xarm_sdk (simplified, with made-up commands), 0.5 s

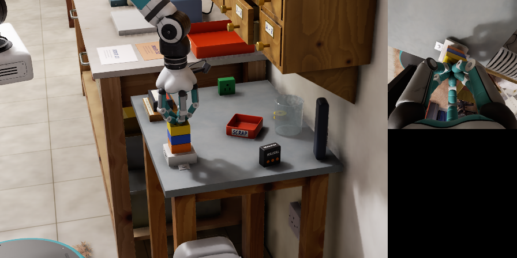R 483 -367 124, 0 0 -100, -66 -76 0, 12, tips 0 -14 143, 11 -4 143, 7 10 143, -9 13 143, -13 -5 143. Base. Camera -78 -1810 872, 35 82 -45, 92 -40 -3
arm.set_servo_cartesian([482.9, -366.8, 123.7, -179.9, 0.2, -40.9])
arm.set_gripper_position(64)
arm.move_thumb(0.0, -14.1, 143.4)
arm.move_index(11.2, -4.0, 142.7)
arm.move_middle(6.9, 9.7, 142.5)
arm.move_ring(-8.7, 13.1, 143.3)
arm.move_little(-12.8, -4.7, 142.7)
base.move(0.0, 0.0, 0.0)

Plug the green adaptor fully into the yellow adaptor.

arm.set_servo_cartesian([522.6, -325.9, 150.8, -169.9, -2.3, -30.2])
arm.set_gripper_position(609)
arm.move_thumb(0.0, -65.0, 147.0)
arm.move_index(63.3, -21.0, 146.7)
arm.move_middle(39.2, 54.0, 146.5)
arm.move_ring(-39.3, 54.5, 146.4)
arm.move_little(-63.7, -20.4, 146.5)
base.move(0.1, 0.0, 0.0)
